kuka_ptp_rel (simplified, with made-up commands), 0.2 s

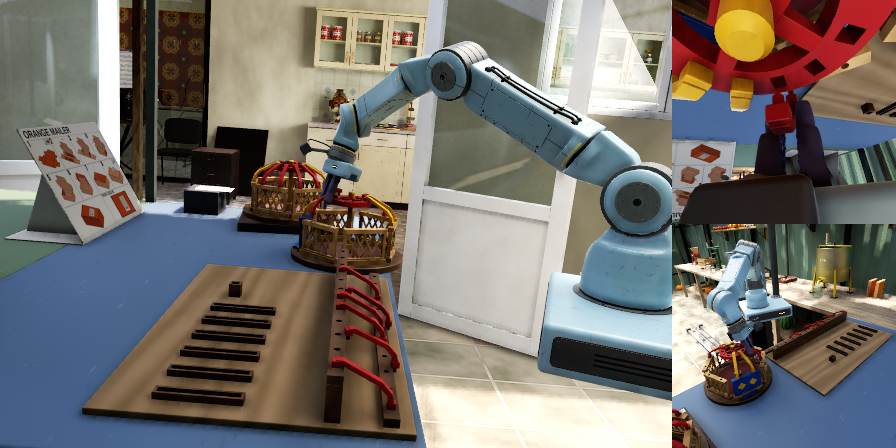R joints 13 57 -21 64 22 75 59, 707 -193 160, 20 29 -93, -82 57 0, 9. Torso joints 573. Base. Camera 188 1093 393, 35 -91 -21, -93 -37 7

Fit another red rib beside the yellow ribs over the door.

PTP_REL {A1 -0.10, A2 0.29, A3 0.09, A4 0.20, A5 0.36, A6 -0.57, A7 0.04}
GRIP(0.0)
